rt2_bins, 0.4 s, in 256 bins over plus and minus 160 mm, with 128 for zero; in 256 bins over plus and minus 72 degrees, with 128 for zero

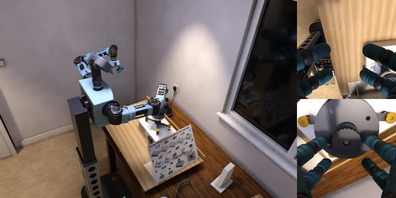R 559 -28 360, -1 0 -100, 57 82 0, 48, tips 18 -32 131, 19 32 131, -19 31 131, -19 -30 131. L 331 375 567, 1 0 -100, 99 -14 1, 35, tips 19 25 110, 19 -25 110, -19 -25 110, -19 25 110. Base. Camera -323 -1265 1607, 42 68 -60, 86 -51 3

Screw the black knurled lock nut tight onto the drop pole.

0 128 139 128 128 127 210 146 128 128 128 128 128 128 128 129 128 128 127 129 128 128 128 128 128 128 175 128 128 128 128 128 128 128 128 128 128 128 128 128 128 128
